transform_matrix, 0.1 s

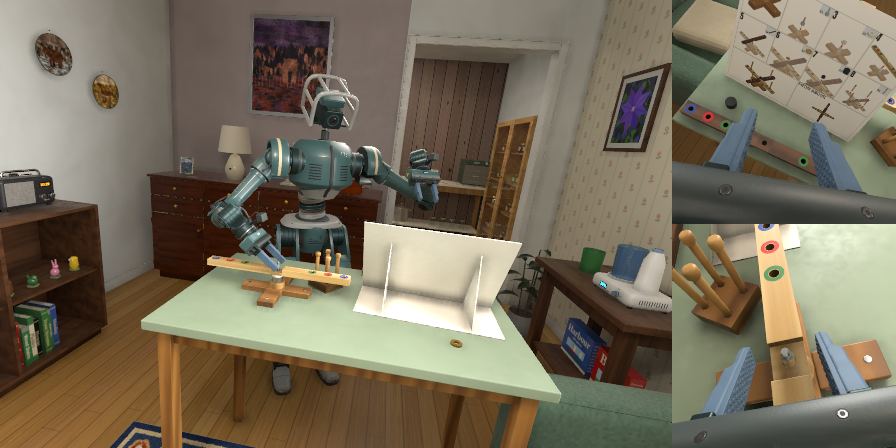R 503 -281 876, 38 67 -63, 87 -49 0, 58. L 467 269 1089, 73 -19 -65, -25 -97 0, 50. Base. Camera 1489 -486 1264, -90 36 -24, 35 93 9
right matrix: 0.312 0.869 0.383 0.503 0.552 -0.494 0.672 -0.281 0.773 0.002 -0.634 0.876; gripper: 0.058
left matrix: 0.630 -0.253 0.734 0.467 -0.164 -0.967 -0.193 0.269 0.759 0.001 -0.651 1.089; gripper: 0.050
base: 0.000 0.000 0.000

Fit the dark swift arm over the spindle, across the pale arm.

right matrix: 0.311 0.870 0.383 0.497 0.552 -0.493 0.672 -0.274 0.774 0.002 -0.634 0.906
left matrix: 0.630 -0.253 0.735 0.467 -0.164 -0.967 -0.193 0.269 0.759 0.001 -0.651 1.089
